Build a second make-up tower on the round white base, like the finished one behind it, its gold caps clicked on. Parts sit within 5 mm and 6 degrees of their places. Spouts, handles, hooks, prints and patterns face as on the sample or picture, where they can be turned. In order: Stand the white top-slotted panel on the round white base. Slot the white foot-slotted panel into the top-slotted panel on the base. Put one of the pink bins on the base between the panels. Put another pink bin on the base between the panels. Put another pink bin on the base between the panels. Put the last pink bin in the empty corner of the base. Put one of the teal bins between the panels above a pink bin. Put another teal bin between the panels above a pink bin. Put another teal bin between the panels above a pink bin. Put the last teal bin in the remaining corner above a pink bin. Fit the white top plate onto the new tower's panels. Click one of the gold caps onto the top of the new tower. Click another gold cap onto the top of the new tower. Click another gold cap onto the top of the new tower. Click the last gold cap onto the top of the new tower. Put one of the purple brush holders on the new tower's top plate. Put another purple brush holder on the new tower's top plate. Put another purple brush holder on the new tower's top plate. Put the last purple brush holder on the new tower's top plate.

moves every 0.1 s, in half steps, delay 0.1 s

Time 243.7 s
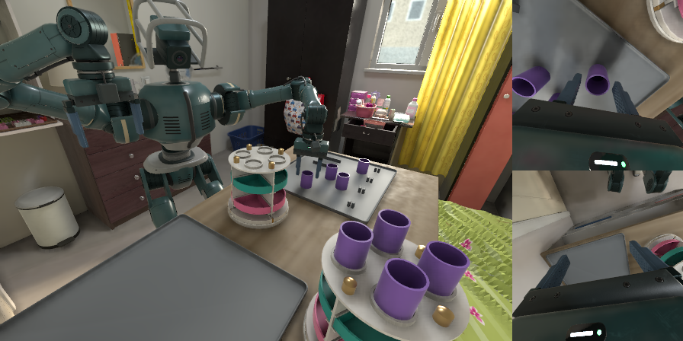C527 R420543378500600499563500577110e351517384 L549598433500600500405500532057e550532508

L500518500
L500508500
hold
hold
L500484500
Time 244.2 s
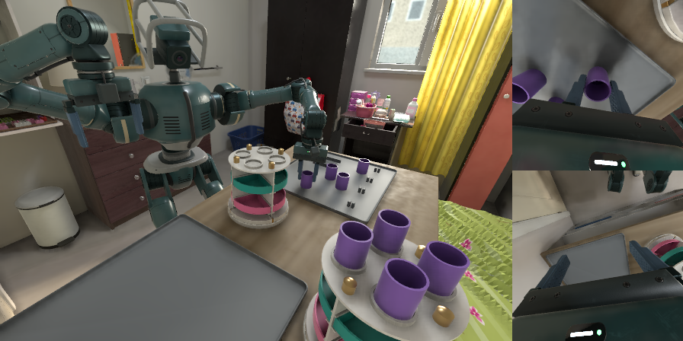C527 R420543378500600499563500577110e351517384 L549601433500600500405500532041e550533507

L500466500500500500494
L496456495
L491454492
L486442484e491470485
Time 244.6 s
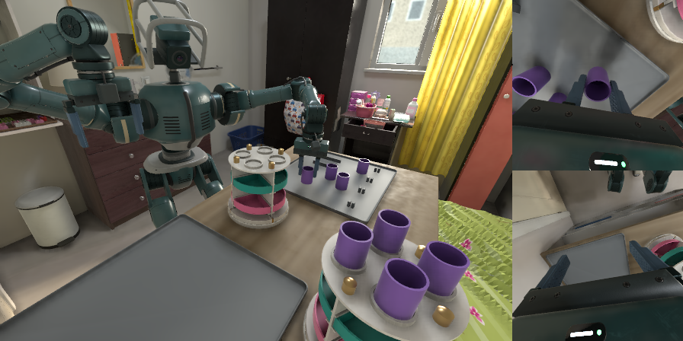C527 R420543378500600499563501577110e351517384 L549595433499600499405500532041e550531508

L479432477
L471420470
L466414467
L464408463
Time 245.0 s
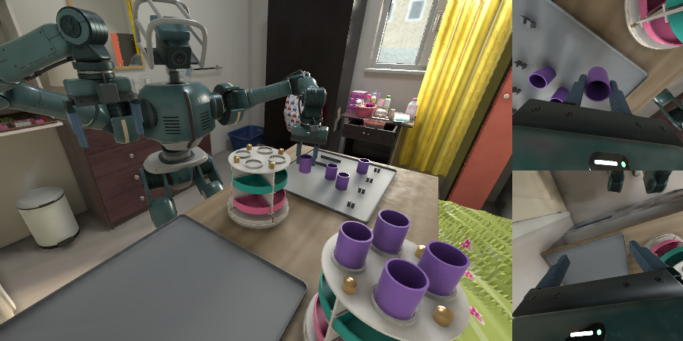C527 R420543378500600499563501577110e351517384 L544581428500600499405500532041e548525504

L462410462
L462414459
L458418455e462454448
L449428449
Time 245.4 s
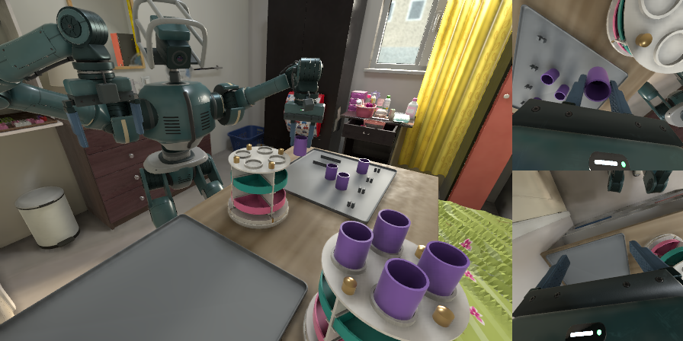C527 R420543378500600499563501577110e351517384 L536561420499600500405499532041e542517494

L442440442
L436462436
L429480432
L426502430
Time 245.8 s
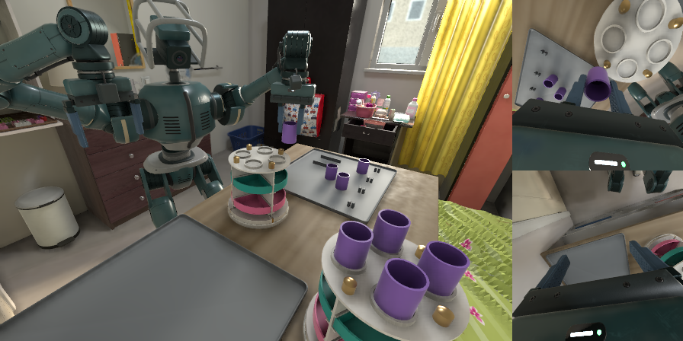C527 R420543378500600499563501577110e351517384 L524548408499600500405499532041e532509481

L428518431
L430524435
L435522442
L451516457
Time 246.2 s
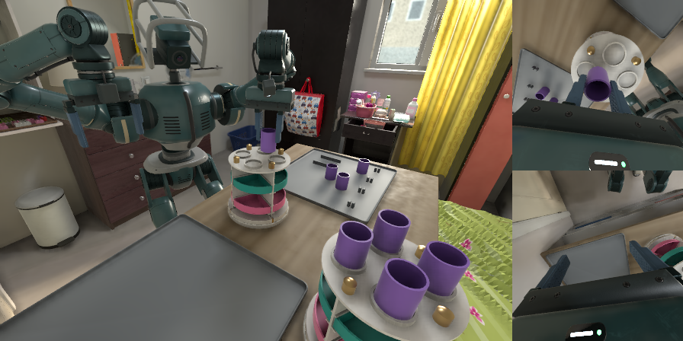C527 R420543378500600499563501577110e351517384 L509551393499600500405499532041e522510466

L468512473
L484506488
hold
hold
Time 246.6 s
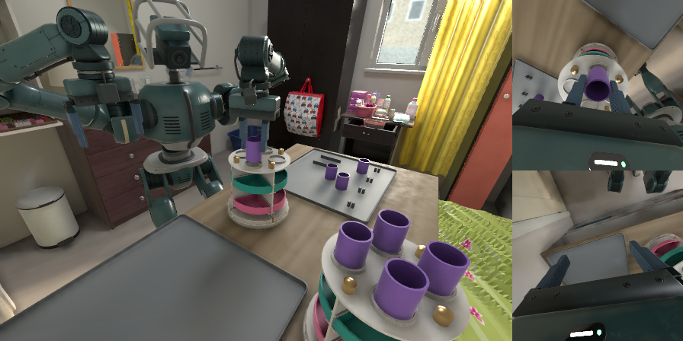C527 R420543378500600499563501577110e351517384 L501553387499600500405499532041e516512459

hold
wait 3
L500506500
L500514500
L500516500
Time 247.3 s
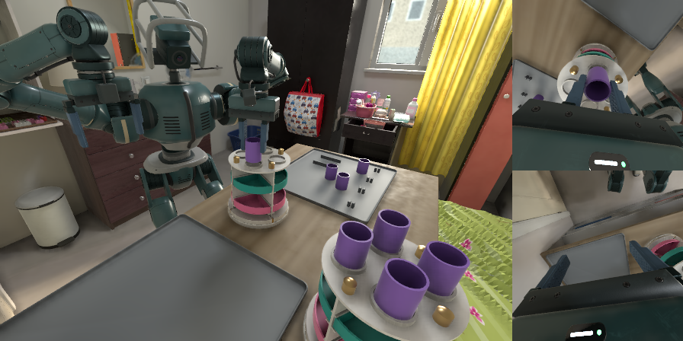C527 R420543378500600499563500577110e351517384 L501554387499600500405499532041e516512459

L500512500e503498507
L500512500
L500512500
L500508500499500502500
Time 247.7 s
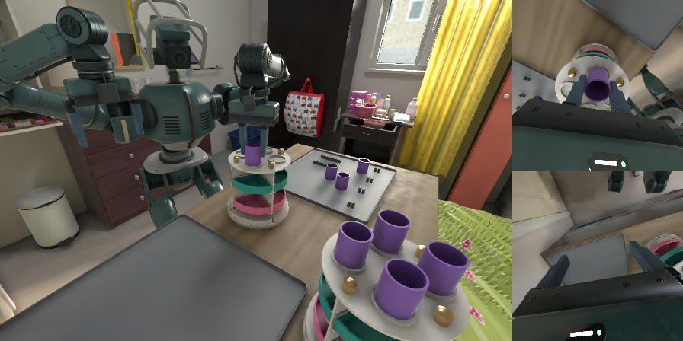C527 R420543378500600499563500577110e351517384 L501557387499600500405499532041e516512460

hold
hold
hold
L500502500500500500511
hold
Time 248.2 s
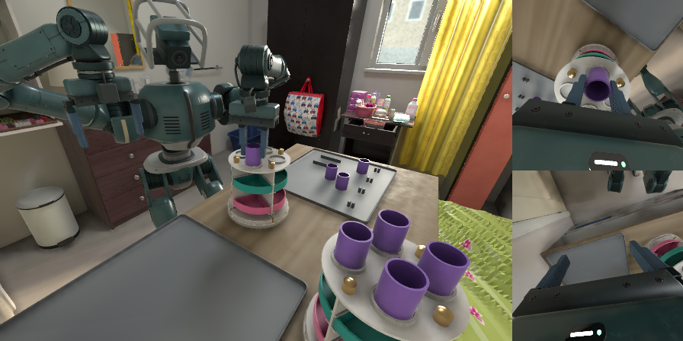C527 R420543378500600499563500577110e351517384 L501558387499600499405499532041e517512460

hold
hold
hold
hold
L500482500
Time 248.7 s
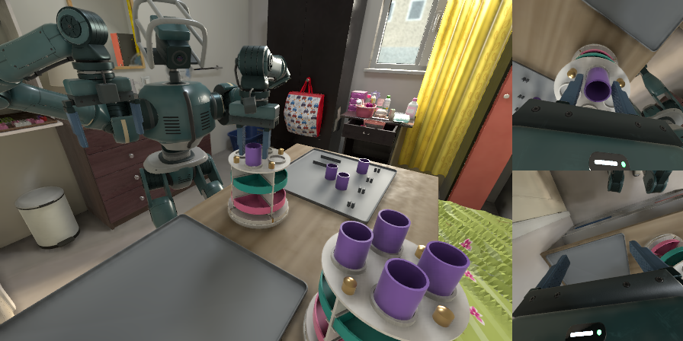C527 R420543378500600499563500577110e351517384 L501558387499600499405499532052e517512460

L500462500500500500506
L500454500
L503456502
L517466511
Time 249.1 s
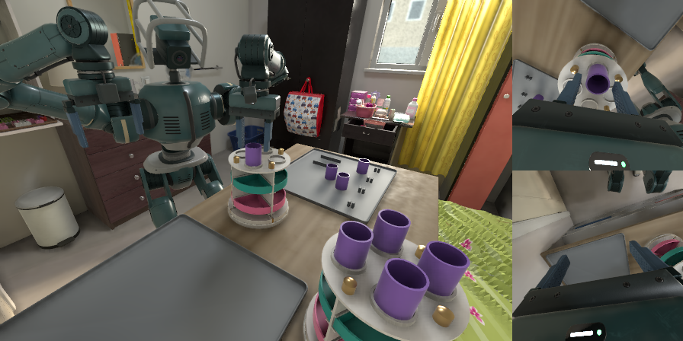C527 R420543378500600499563500577110e351517384 L501552387498600499405499532058e515510460

L537474521
L564490533
L584508543
L593524547
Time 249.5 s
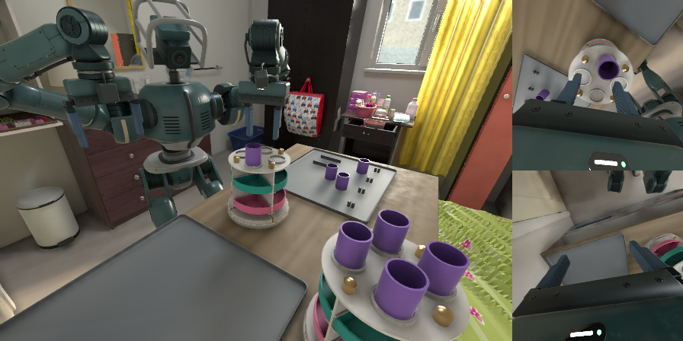C527 R420543378500600499563500577110e351517384 L508546391499600499405499532058e518509464

L594534545501500498500
L592542546e551518551
L592546546e546520550
L588550544e544526547
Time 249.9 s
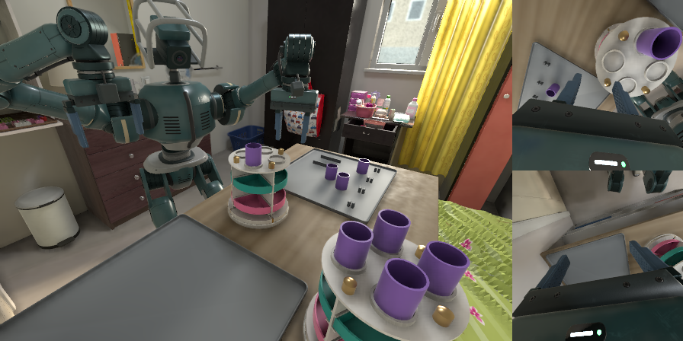C527 R420543378500600499563500577110e351517384 L528553401499600499405500532058e531512475

L584554543e541530544
L583558545e538530545
L582560547
L582560547
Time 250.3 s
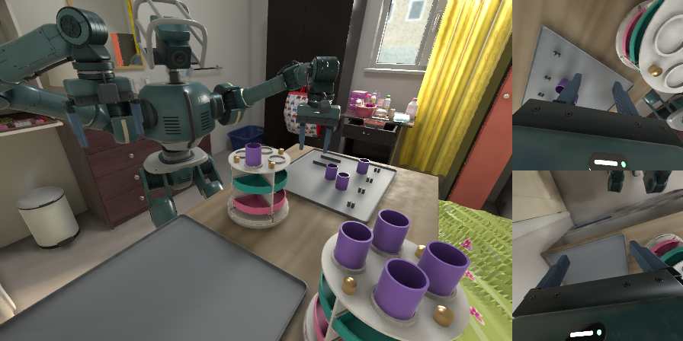C527 R420543378500600499563500577110e351517384 L547564410499600499405500532058e540518485

L581560548
L579560547
L577558546
L575554547
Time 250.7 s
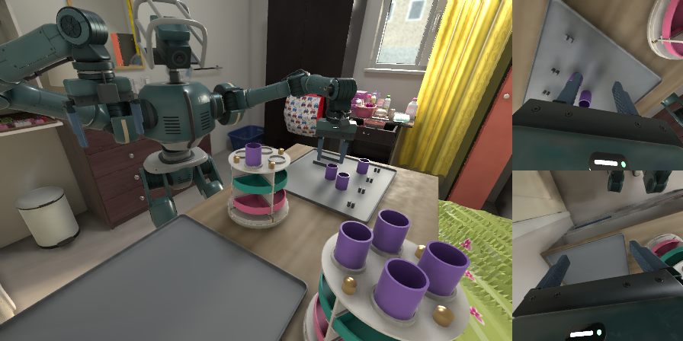C527 R420543378500600499563500577110e351517384 L564578421499600499405500532058e546526494

L568550543
L553538533
L535524520
L517512511
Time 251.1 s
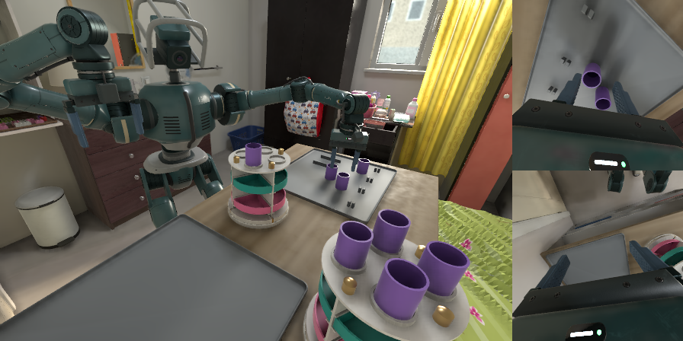C527 R421543378500600499563500577110e351517384 L578588430499600499405500532058e549532499

L507504504
hold
hold
hold
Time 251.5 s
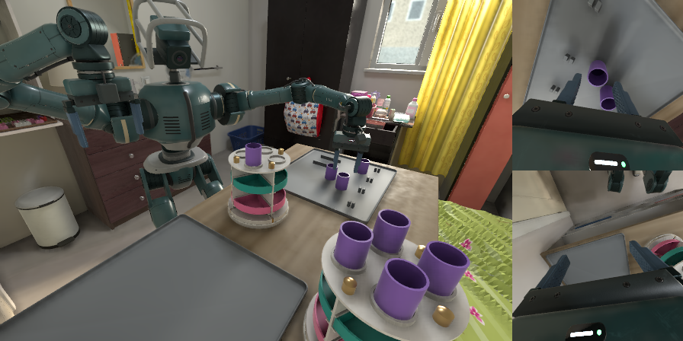C527 R420543378500600499563500577110e351517384 L581590431500600499405500532058e549533500

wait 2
L500514500
L500528500e501504498
L500538500
L498538499
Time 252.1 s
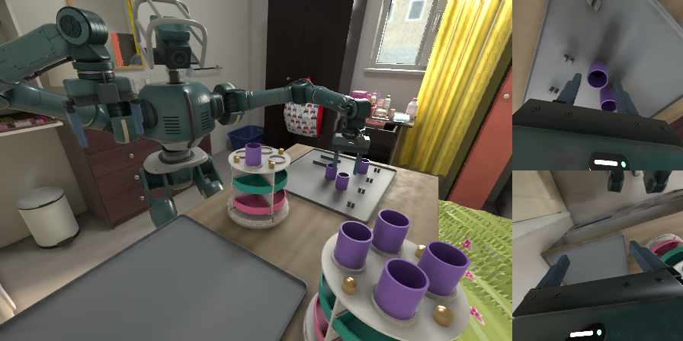C527 R420543378500600499563501577110e351517384 L581593431500600500405500532058e549534500

L500536500
L500530500500500500479
L500520500
L500508500
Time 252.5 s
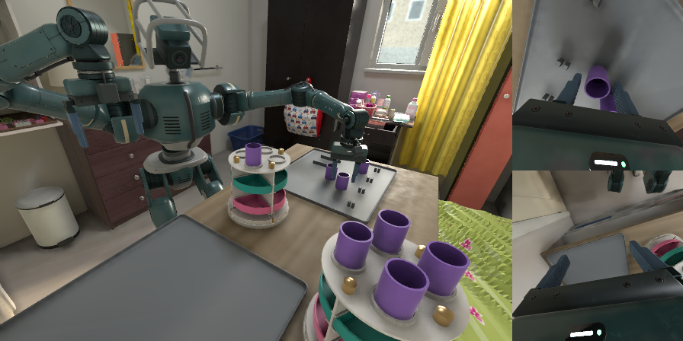C527 R420543378500600499563501577110e351517384 L581600431500600500405500532056e550536499

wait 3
L500500500500500500494
hold
hold
L500482500
L498464499
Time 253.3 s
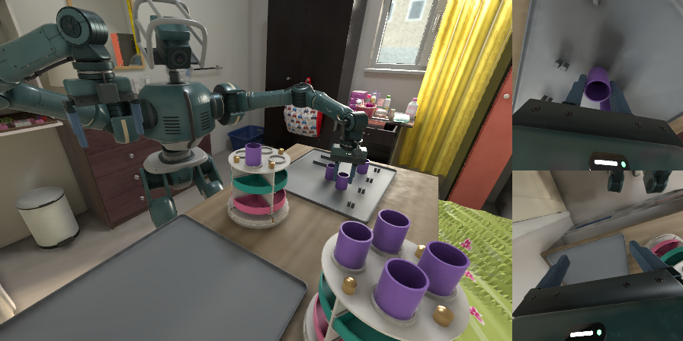C527 R420543378500600499563501577110e351517384 L581601431500600500405500532041e550537499

L490456496
L478460493
L461456490
L447450486
